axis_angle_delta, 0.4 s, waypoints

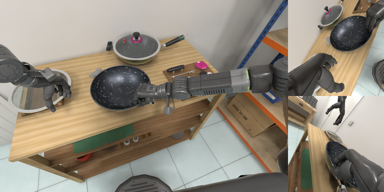R 446 -55 84, 15 31 -94, 44 83 35, 0, tips 21 39 124, 27 56 126, 7 45 121, -10 43 56, -22 42 51. L 423 239 201, -25 9 -96, -91 33 26, 67, tips 15 -6 124, 21 -88 126, 4 -87 125, -12 -88 122, -27 -87 110. Base. Head -10 52. Camera 66 -13 630, 60 -11 -79, -17 -98 0

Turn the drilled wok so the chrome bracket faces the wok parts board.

right position: 2.6 -1.9 0.1; rotation: -0.02 -0.07 1.00 10.9; gripper: 0.0; thumb: -1.2 2.8 -1.4; index: -0.6 -1.6 -0.7; middle: -0.1 -0.2 -0.1; ring: 0.0 0.0 0.0; little: 0.0 0.0 0.0
left position: 0.0 0.1 0.0; rotation: -0.59 -0.81 0.05 0.1; gripper: 6.7; thumb: 0.0 -0.1 0.0; index: 0.0 -0.1 0.0; middle: 0.0 0.0 0.0; little: -0.1 -0.3 -0.2
base: 0.0 0.0 0.0
